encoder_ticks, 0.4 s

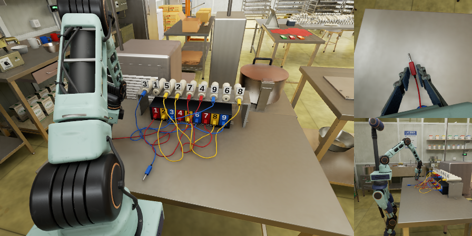R joints -16 48 5 100 29 36 -114, 473 259 874, -11 32 -94, 95 32 0, 25. Torso joints 424. Base. Camera -110 -181 1465, 79 13 -60, 14 -99 -3
1869,2594,2104,3188,2379,2453,753,25,424,0,0,2048

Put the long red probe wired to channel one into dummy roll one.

1869,2598,2105,3187,2380,2451,752,0,424,0,0,2048
